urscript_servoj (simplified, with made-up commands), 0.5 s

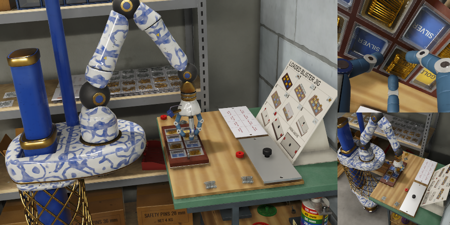R joints -20 21 -20 129 13 32 -100, 405 9 58, -1 0 -100, 1 100 0, 39, tips 0 -26 146, 26 14 146, -24 13 146. Torso joints 543. Base. Camera 195 -1430 766, 8 92 -39, 99 -12 -6
servoj([-0.3432, 0.3642, -0.3539, 2.2550, 0.2294, 0.5600, -1.7493])
rq_move(185)
set_thumb([0.000, -0.026, 0.146])
set_index([0.026, 0.014, 0.146])
set_middle([-0.024, 0.013, 0.146])
set_torso([0.543])
set_base([0.000, 0.000, 0.0000])

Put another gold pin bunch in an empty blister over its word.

servoj([-0.3416, 0.3677, -0.3520, 2.2552, 0.2313, 0.5568, -1.7513])
rq_move(155)
set_thumb([0.000, -0.035, 0.147])
set_index([0.031, 0.018, 0.146])
set_middle([-0.032, 0.018, 0.146])
